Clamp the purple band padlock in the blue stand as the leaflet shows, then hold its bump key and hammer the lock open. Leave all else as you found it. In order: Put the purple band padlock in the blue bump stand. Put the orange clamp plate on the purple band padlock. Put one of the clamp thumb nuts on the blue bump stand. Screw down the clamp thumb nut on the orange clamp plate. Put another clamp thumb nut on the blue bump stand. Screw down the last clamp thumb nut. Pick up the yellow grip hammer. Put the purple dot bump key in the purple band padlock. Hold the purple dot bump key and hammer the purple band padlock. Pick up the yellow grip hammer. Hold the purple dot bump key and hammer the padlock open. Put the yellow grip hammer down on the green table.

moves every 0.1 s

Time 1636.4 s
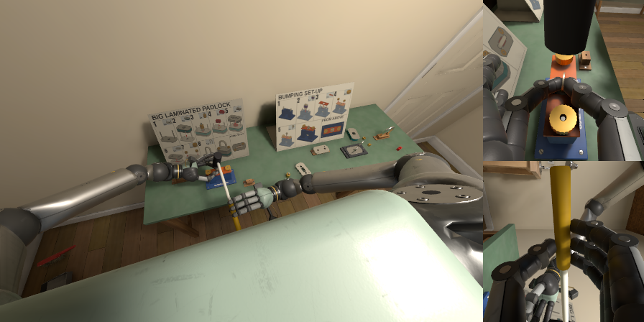C558 R494644290408490462514401492012t500484645i523515646m500514646r477513646e617592300 L472661337590538523523504403000t500508644i523424645m500493646r477423646e378589262 E484558

R500496498 Li500499500
R504481496506501502500 Lt500492496
R505466494512502504500
R490462491513502504500
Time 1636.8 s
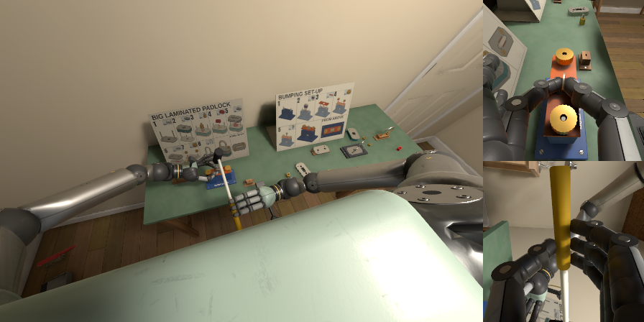C558 R496636289408491463516403484011t500484645i523515646m500514646r477512646e621587298 L472661337590538523523504403000t500508644i523422645m500493646r477423645e378589262 E484558

R473468490511502504500
R477481493506501503500
R492499498501500500500
R511537506489498496500e491511503
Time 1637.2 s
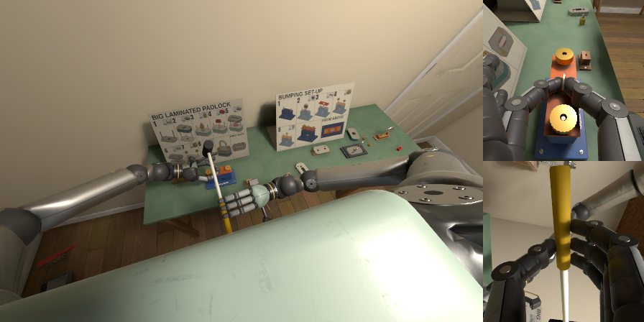C558 R488628286407491463519405475011t500484645i523515646m500514646r477513646e620587300 L472661337590537523523504403000t500508644i523423645m500493646r477423645e378589262 E484558

R525572512477495493500 Lt500489495m500518491
R531589516472494491500 Lt500487494m500521489
R526547510485497495500 Lt500488494m500519490
R520474500508502502500i500490496m500487495r500487495 Lt500491496m500516492
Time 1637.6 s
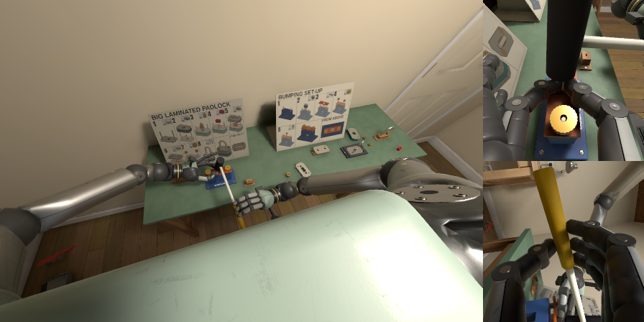C558 R499656292409488461511401506012t500484645i523511645m500514646r477517648e613597299 L472661337590538523523504403000t500508644i523423645m500494646r477423645e377589262 E484558

R516424493524505507500i500493497r500483493 L499499498t500492496m500514493
R506431492522504506500i500488495r500489495
R485490494503500501500
R472533498489498497500e471535513 Lt500491496m500515492
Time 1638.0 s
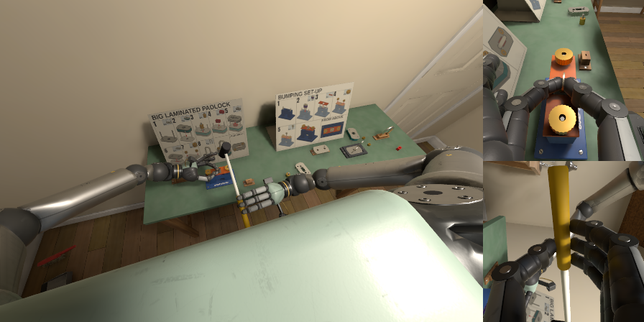C558 R500636291408491463516403484011t500484645i523514646m500514646r477513646e623584298 L472661338590538523523504403000t500508644i523423645m500493646r477423645e377589263 E484558

R479528499491498498500 Lt500489495m500519490
hold
R501500498 Lt500491496m500515493
Lt500488494m500518490
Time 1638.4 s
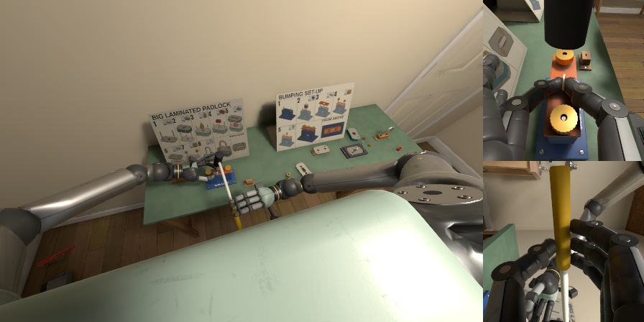C558 R496643290408490462514401492011t500484645i523515646m500514646r477513646e618591300 L472661337590538523523504403000t500508644i523423645m500494646r477423645e378589262 E484558

L500499499500501500500t500492496m500514493r500501500
L500499500500506500500
L499499501500512500500
L499499501500511500500r500499500
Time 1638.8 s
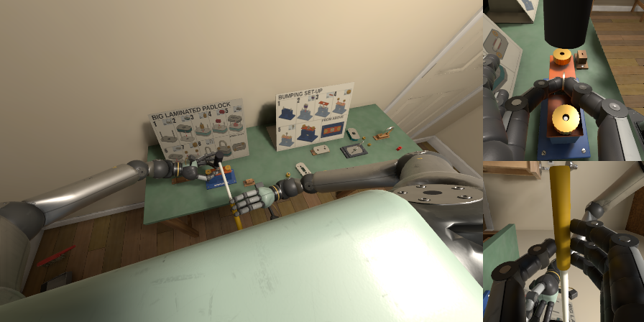C558 R496643290408490462514401492011t500484645i523515646m500514646r477513646e618591300 L472661337592537514514504401000t500508644i523423645m500493646r477424646e380588267 E484558

hold
Lt500491496
hold
Rm500487494r500491496
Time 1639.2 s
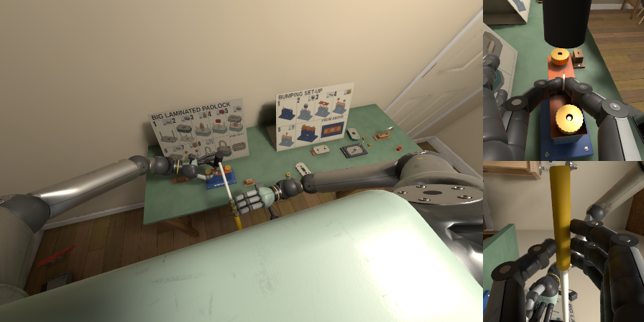C558 R496643290408490462514401492011t500484645i523515646m500514646r477513646e617591300 L472661337592538510510504401000t500508644i523423645m500494646r477422645e381587269 E484558

L500499498500496500500
L500499497500492500500e493503487
L499499497500493500500
hold
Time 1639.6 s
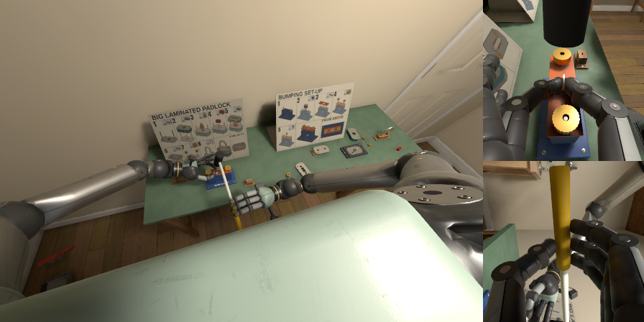C558 R496644290408490462514401492011t500484645i523515646m500513646r477513646e617591300 L472661337591538518517504402000t500508644i523423645m500494646r477422646e379588265 E484558

Lt500489495m500517491
L500499499t500487494m500520489
R500498499 Lt500491496m500514493r500501500
R501483496506501501500
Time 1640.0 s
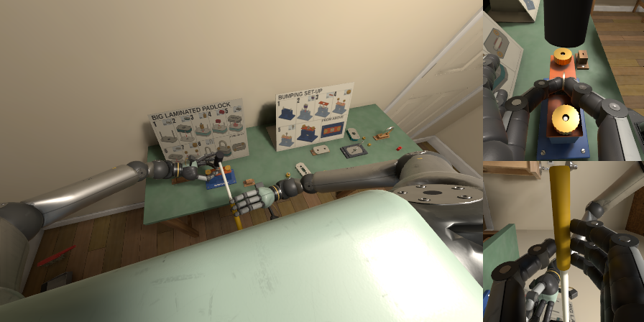C558 R496644290408490462514401492011t500484645i523515646m500513646r477513646e617591300 L472661337591538518518504402000t500508644i523423645m500494646r477423646e379588265 E484558

R503463493512502501500
R488452491515502503500 Lr500499499
R469454489515502505500
R472476491
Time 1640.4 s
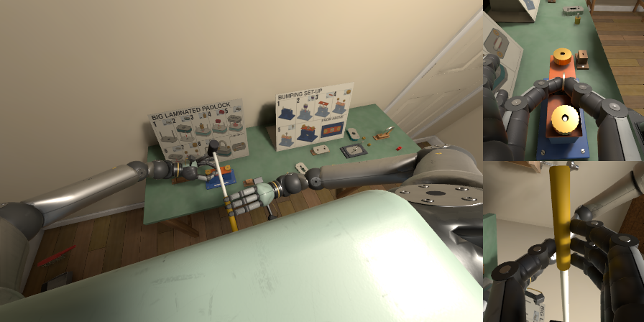C558 R490626287407493463518405473011t500484645i523515646m500513646r477513646e621584300 L472661337591538518518504402000t500508644i523423645m500493646r477423645e378588265 E484558

R490505497499500500500
R511541505487498495500
R525570512478496492500 Lm500515493
R531586515473495491500 Lm500514493
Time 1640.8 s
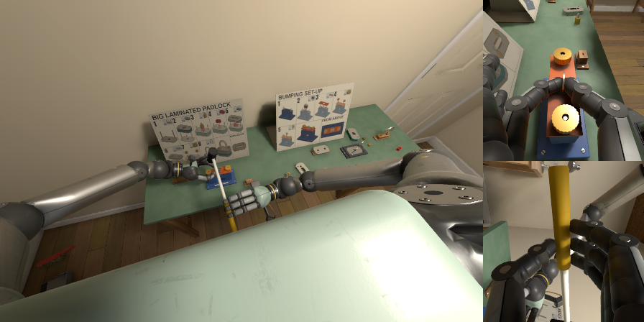C558 R493642289408493461512401490011t500484645i523514646m500513646r477513646e617591300 L472661337591538518518504402000t500508644i523423645m500494646r477423645e379588265 E484558

R528563512480496493500e481523501
R522496503501500500500e511486500
R517435496521504506500i500494498r500483494e538450495
R512418492525505508500i500491497r500487495
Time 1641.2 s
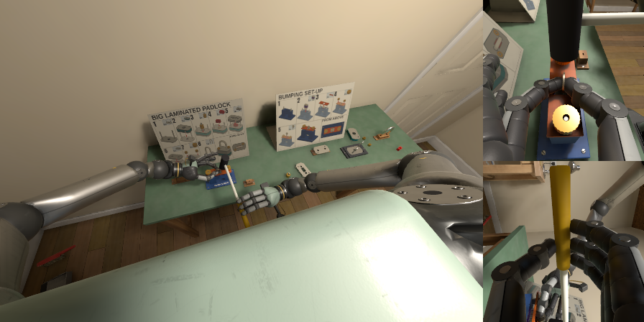C558 R503643291408493461511401492011t500484645i523515646m500513646r477512645e621586299 L472661337591538518518504402000t500508644i523423645m500494646r477423645e379588264 E484558

R491471493509502503500i500487495r500492498
R471526496492498498500
R474534499489497497500i500489496r500489496 L499499500500500499500t500491496m500516492
R488513500 Lt500489495m500520490
